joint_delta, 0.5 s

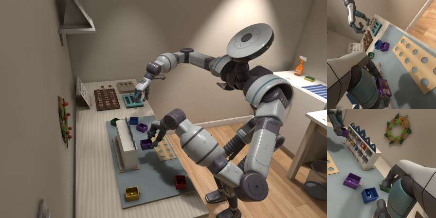R joints 95 81 -67 122 76 -46 13, 659 -330 152, 12 7 -99, 85 50 14, 18, tips 24 32 133, 25 85 135, 9 55 92. L joints 76 41 -40 117 69 -74 -41, 699 84 130, 43 1 -90, -2 100 0, 26, tips 21 -26 153, 22 -89 155, 9 -55 79. Torso joints 386. Base. Camera 972 1013 909, -29 -81 -51, -95 31 5

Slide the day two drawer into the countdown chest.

R500501500500501502499499t500500500i501500499m500500500 L528459484457495495489484t501482497i503519496m500501501 B500500500
